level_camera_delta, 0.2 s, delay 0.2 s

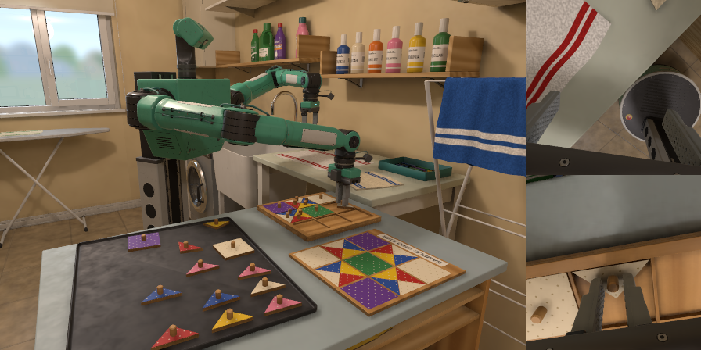R 268 405 1140, -1 100 -1, 49 0 -87, 21. L 213 218 1612, 0 100 0, -50 0 -87, 110. Base. Camera 439, 0 26 96, 100 1 0

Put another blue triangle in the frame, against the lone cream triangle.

R498481498500500500500 L500500500500500500500 B500500500
